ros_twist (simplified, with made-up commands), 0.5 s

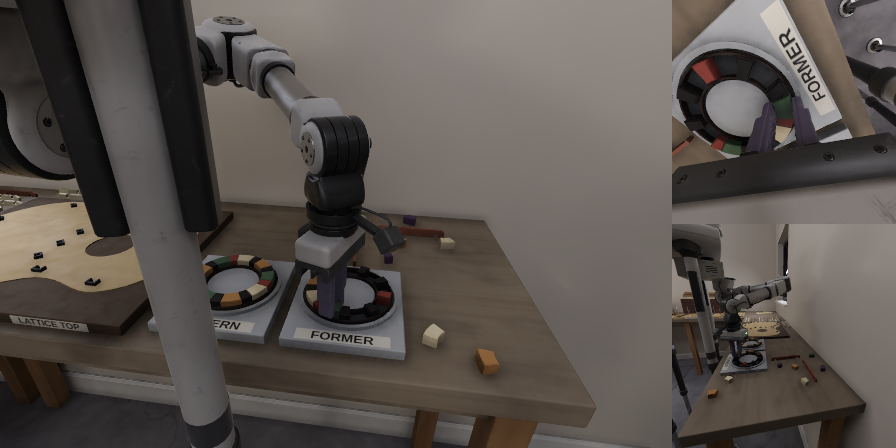R 237 -311 903, 0 0 -100, -81 58 0, 20. Base. Camera -157 -253 1220, 89 -14 -44, -14 -99 2

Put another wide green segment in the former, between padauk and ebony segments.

twist: {linear: {x: 0.000, y: 0.000, z: -0.009}, angular: {x: -0.01, y: 0.00, z: -0.01}}
gripper: {position: 0.000}
cmd_vel: {linear: {x: 0.000, y: 0.000}, angular: {z: 0.000}}
